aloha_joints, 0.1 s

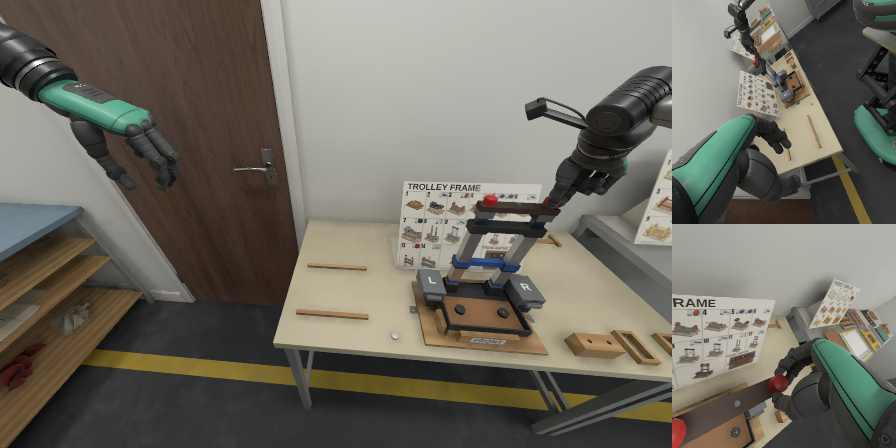R joints 124 64 -114 95 67 -85 80, 547 -407 1122, 1 1 -100, 64 -77 -1, 16, tips 14 32 124, 24 65 125, 6 60 124, -10 40 59, -21 39 54. L joints 72 69 -31 93 117 -106 -47, 407 334 1211, 0 0 -100, -17 99 0, 38, tips 15 -20 125, 24 -73 125, 7 -74 126, -10 -40 66, -21 -39 60. Torso joints 306. Base. Head 5 35. Camera 116 7 1375, 78 7 -62, 9 -100 -1
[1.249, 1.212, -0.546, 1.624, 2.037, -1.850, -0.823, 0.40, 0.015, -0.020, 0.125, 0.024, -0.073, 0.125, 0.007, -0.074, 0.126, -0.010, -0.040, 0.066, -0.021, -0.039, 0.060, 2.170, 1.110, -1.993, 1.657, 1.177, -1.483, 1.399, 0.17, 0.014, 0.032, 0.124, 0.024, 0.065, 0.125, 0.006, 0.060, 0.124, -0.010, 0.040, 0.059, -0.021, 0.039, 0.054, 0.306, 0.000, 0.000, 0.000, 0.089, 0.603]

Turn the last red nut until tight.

[1.249, 1.213, -0.545, 1.627, 2.039, -1.849, -0.821, 0.40, 0.015, -0.020, 0.125, 0.024, -0.073, 0.125, 0.007, -0.074, 0.126, -0.010, -0.040, 0.065, -0.021, -0.039, 0.060, 2.120, 0.958, -1.979, 1.519, 1.205, -1.709, 1.751, 0.17, 0.014, 0.031, 0.123, 0.024, 0.066, 0.125, 0.005, 0.061, 0.124, -0.010, 0.041, 0.060, -0.021, 0.039, 0.055, 0.306, 0.000, 0.000, 0.000, 0.088, 0.604]
